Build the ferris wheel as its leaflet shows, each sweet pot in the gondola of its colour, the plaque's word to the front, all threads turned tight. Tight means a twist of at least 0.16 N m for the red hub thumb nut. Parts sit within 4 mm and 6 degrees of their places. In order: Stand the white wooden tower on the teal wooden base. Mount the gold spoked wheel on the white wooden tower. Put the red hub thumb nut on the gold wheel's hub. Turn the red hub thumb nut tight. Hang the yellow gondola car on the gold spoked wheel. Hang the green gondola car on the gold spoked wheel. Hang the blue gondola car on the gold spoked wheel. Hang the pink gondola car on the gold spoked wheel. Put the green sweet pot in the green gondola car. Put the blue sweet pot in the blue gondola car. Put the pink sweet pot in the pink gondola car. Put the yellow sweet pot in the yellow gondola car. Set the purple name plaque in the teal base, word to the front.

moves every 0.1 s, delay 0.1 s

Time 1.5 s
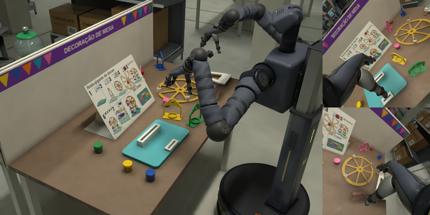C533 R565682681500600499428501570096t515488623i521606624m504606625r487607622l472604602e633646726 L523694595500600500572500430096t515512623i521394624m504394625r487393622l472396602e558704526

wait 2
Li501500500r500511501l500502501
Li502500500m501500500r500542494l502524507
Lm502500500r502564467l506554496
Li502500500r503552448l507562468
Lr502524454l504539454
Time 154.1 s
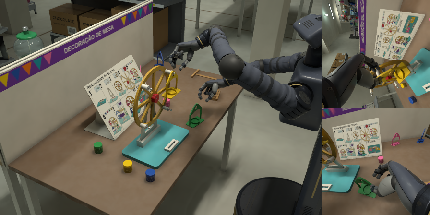C533 R556732634452570447426500567026t515528624i524568625m506568625r490540566l479539559e644721705 L519671603458571443583506445020t515471624i523436625m506435625r490460566l479461560e566639537

R497504497t500503501i500495500m500497501
R494509493m500497501
R492512490t500503500i500496500m500496500
R490513490499501500500t500505500i500495500m500495500
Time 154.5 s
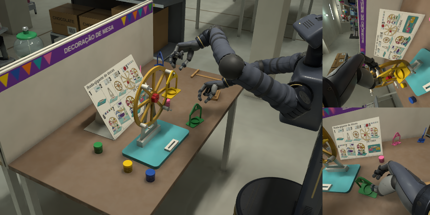C533 R555734632452570447426500567020t515530625i524563625m506565625r490540566l478539560e643722704 L519671603458571443583506445020t515471624i523436625m506435625r490460566l479461560e566639537

R491512491t500506500i500495500m500495500
R493510492i500495500m500496500
R496507495t500505500i500495500m500495500
R498504497t500505500i500495500m500495500e497499499
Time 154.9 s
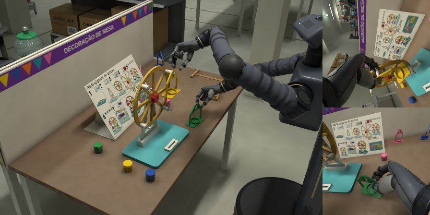C533 R551739628452569447426501568008t515535625i524558625m506560625r490540566l478539560e640725699 L519671603458571443583506445020t515471624i523436625m506435625r490460566l479461560e566639537

Rt500505500i500495500m500495500
Rt500500499i500500499m500495500
R500500500t500511496i499495498m500497498r500500499l501500499
Rt502527489i497488495m499490494r500500497l501500497
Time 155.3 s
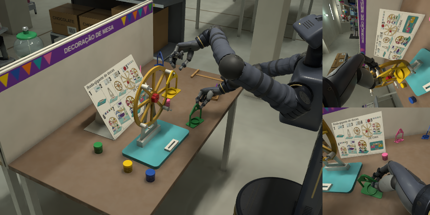C533 R550740628451569447426500568003t515537625i524555626m506555626r490540566l478539560e639725699 L519671603458571443583506445020t515471624i523436625m506435625r490460566l479461560e566639537

Rt505540479i495481492m499485490 L500499500
Rt506541477i495479490m499481489r500500497 L501492499500501500500
Rr500500497l501500497 L501485498
L501484498499501499500
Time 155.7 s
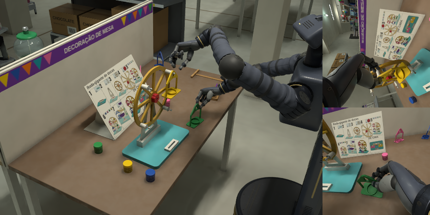C533 R550740628451569447426501568000t515540624i527553625m504555625r490540563l479539557e639725699 L519670603457571443583506444020t515471624i523436625m506435625r490460566l479461560e566639537

R500499500m500481488r500500497 L501488499499501499500
R500491500i496478489r500500497l500500498 L501493499
R500482500 L500495499
R500477500r500501497l500500498
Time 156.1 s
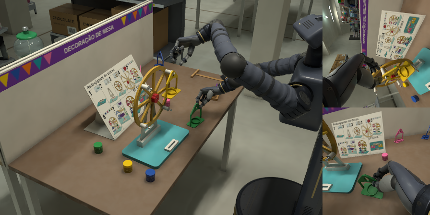C533 R550738628451569447426501568000t514540624i523555626m505555625r490540560l479539555e639724699 L519665603457571443582504443020t515471624i523436625m506435625r490460566l479461560e567638536

R500476499 L501499500
R498476496500499501500
R494476491r499501499l500501499e487487497
R487482479499497501500e480489487
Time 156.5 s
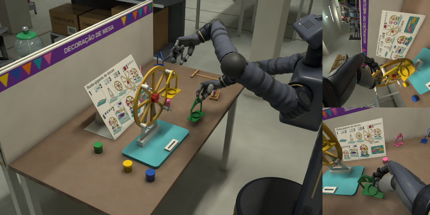C533 R550728627451569446426500567000t515540624i525554626m505555625r490541558l479539553e636720699 L519664602457571443582504443020t515471624i523436625m506435625r490460566l479461560e568637536

R479489467498495502500e476494478
R473496460498493501500r500501499l500501499e474496472
R471500459500492500500e474495469
R470503460501492500500e475494467
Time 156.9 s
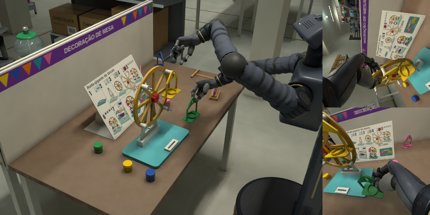C533 R542723614454567442422500562000t515540624i525554626m505555625r490541557l478541552e626717691 L519664602457571443582504443020t515471624i523436625m506435625r490460566l479461560e568637536

R470503462501493500500e477492467
R472503469501494499500e481491471
R475504478501496499500e485487478
R480503489501498500500e489484488
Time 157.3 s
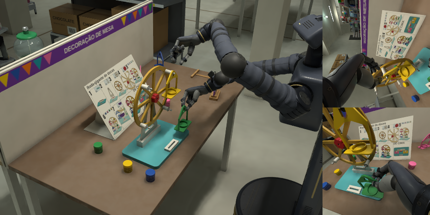C533 R529724598462569438415501553000t515540624i525554626m505555625r490542556l478541551e616713677 L519664602457571443582504443020t515471624i523436625m506435625r490460566l479461560e568637536

R485501496e493485495
R491500500500499500500e496489499
R495500502e498492501
R497500502e499495502
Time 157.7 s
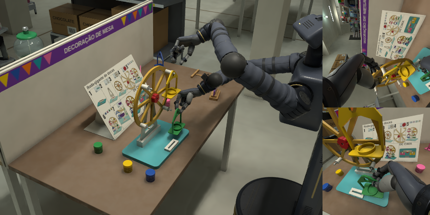C533 R523725595464569438414501551000t515540624i525554626m505555625r490542556l478541551e612707673 L519664602457571443582504443020t515471624i523436625m506435625r490460566l479461560e568637536

hold
hold
hold
R499500502500502501500
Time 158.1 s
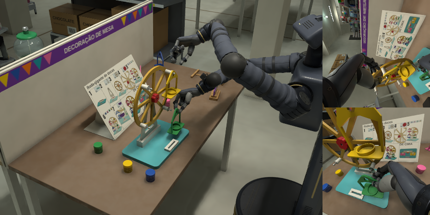C533 R522725595464569438414501551000t515540624i525554626m505555625r490542556l478541551e612706673 L519664602457571443582504443020t515471624i523436625m506435625r490460566l479461560e568637536

R497500504499504501500t508539477r500501499l500501500e499496500
R495500504499504501500e499493501
R495499505499504501500e498492501
R495500504499504501500e499494501
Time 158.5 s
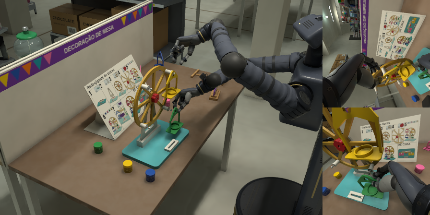C533 R521725596461568438416500554000t515540624i525554626m505555625r490543556l478542551e612704674 L519664603457571443582504443020t515471624i523436625m506435625r490460566l479461560e568637536

R494499505499504501500e498493500
R492500505499502501500e498492500
R490500506i493477488m499481489e499492501
R491502506e498491500
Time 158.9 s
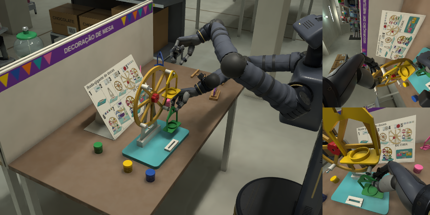C533 R518725598457567440419500558000t515540624i525554626m505555625r490543556l478542551e611701674 L519664602457571443582504443020t515471624i523436625m506435625r490460566l479461560e568637536

R493504505e499492501
R496504503e499493501
R499505501e499496500
Re500499500
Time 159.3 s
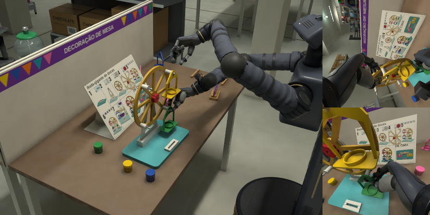C533 R514727600456567439419500558000t516540624i525554626m507555625r490543556l478542551e610698674 L519664602457571443582504443020t515471624i523436625m506435625r490460566l479461560e568637536

hold
hold
hold
Rt503521491i497488495m499490495
Rt499500500i500499500m500499500
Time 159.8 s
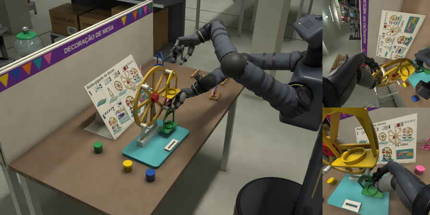C533 R514727600456567440419500558000t516540624i525554626m507555625r490543556l478542551e610698674 L519664602457571443582504443020t515471624i523436625m506435625r490460566l479461560e568637536

Rt500499500i500502500m500501500
Rt500498500i500503500m500503500
Rt500498499i500504499m500504499
Rt500493500i499508500m500508500r500499502l500499501
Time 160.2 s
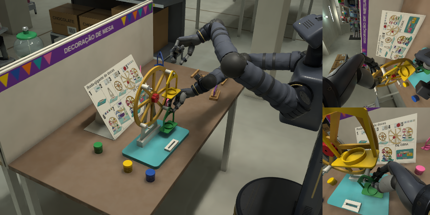C533 R514727600456567440419500558005t515537625i525556626m507557626r490543556l478542551e610698674 L519664602457571443582504443020t515471624i523436625m506435625r490460566l479461560e568637536

Rt500492500i499508500m499508500r500498506l501498505
Rt500494500m499504500r500499504l500499503
Rr500497504l501498505
Rr500499505l501499504
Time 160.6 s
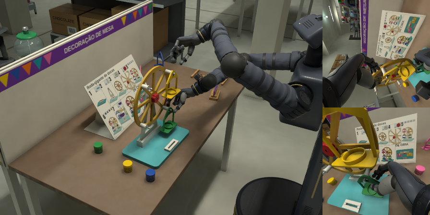C533 R514727600456567439419500558020t515530625i524564626m507565625r490541560l478540554e610698674 L519664602457571443582504443020t515471624i523436625m506435625r490460566l479461560e568637536

hold
Ri500499500
Rr500500502l500500501
R501498501l500500501
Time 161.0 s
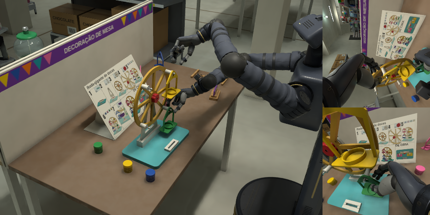C533 R514727600456567439419500558020t515530624i524564626m506564625r490540565l479539558e610698674 L519664602457571443582504443020t515471624i523436625m506435625r490460566l479461560e568637536

R503494503r500500501
R505488506
R506484508
R507483509
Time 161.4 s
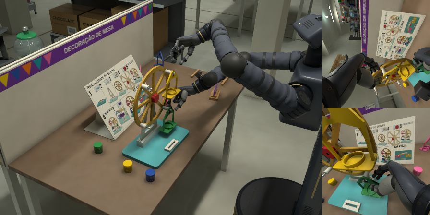C533 R516724602456567439419500558020t515529624i524564626m506564625r490540566l479539559e611697676 L519664602457571443582504443020t515471624i523436625m506435625r490460566l479461560e568637536

R511483510e506488516
R519483511500498500500
R529484510501497500500
R540486506501496501500
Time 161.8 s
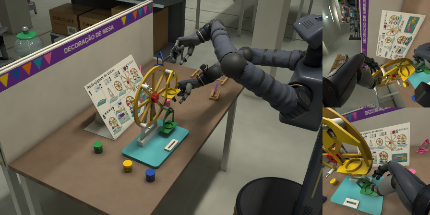C533 R522717607457567439418499557020t515529624i524564626m506564625r490540566l479539559e613692683 L519664602457571443582504443020t515471624i523436625m506435625r490460566l479461560e568637536

R545485501502495502500e516494526
R544480496502494503500e514488522
R539473491503494504500e508483513
R533468487504494504500e504481507
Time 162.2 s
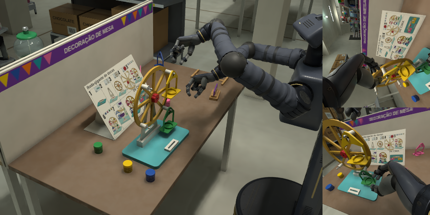C533 R541709607459567438414494551020t515529624i524564626m506564625r490540566l479539559e620689693 L519664603457571443582504443020t515471624i523436625m506435625r490460566l479461560e567637536

R526468486503494504500e502481503
R519471489503495504500e501481501
R514478492502497503500e500485499
R509484494501498502500
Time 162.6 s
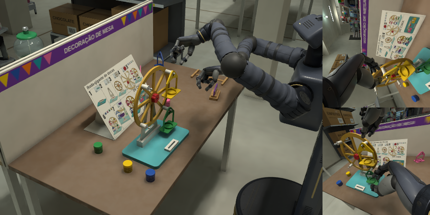C533 R551696602459567438411486544020t515529624i524564626m506564625r490540566l479539559e621681695 L519664602457571443582504443020t515471624i523436625m506435625r490460566l479461560e568637536

R505490496501498501500
R503493498
R502496499
hold
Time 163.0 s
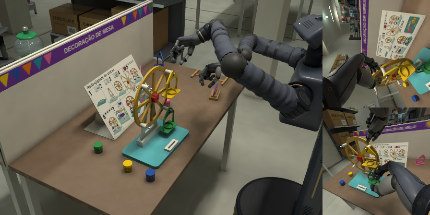C533 R553692600459567438411485542020t515529624i524564626m506564625r490540566l479539559e621678695 L519664602457571443582504443020t515471624i523436625m506435625r490460566l479461560e568637536

hold
hold
B502500497
B509500488
B520500474
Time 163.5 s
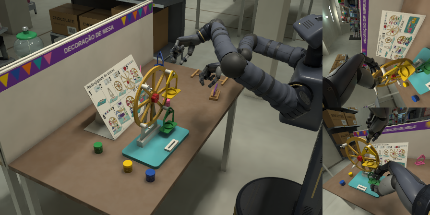C533 R553692600459567438411485543020t515529624i524564626m506564625r490540566l479539559e621678695 L519664603457571444582504443020t515471624i523436625m506435625r490460566l479461560e567637537

R498501503500500500500 B530499460
L497502505499501499500 B538498448
L499501505 B545497439
R501499502 B551497433
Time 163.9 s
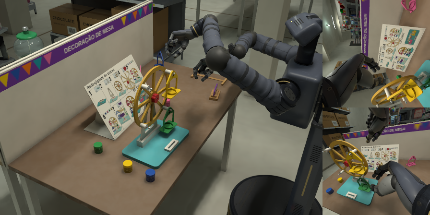C533 R545692620452567444416484552020t515529624i524564626m506564625r490540566l479539559e623678706 L511664626451571449575504434020t515471624i523436625m506435625r490460566l479461560e552637555

B555496428
B556496425
L500501502 B555496427
B553497431
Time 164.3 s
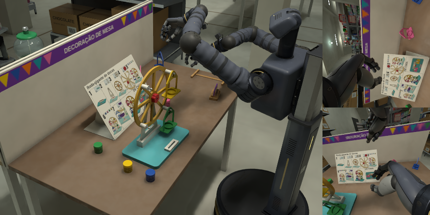C533 R537691655443567453427484567020t515529624i524564626m506564625r490540566l479539559e631678728 L505664667443571459561504421020t515471624i523436625m506435625r490460566l479461560e529637595

B549497436
B542497443
B534498454
R501499498 B525499468
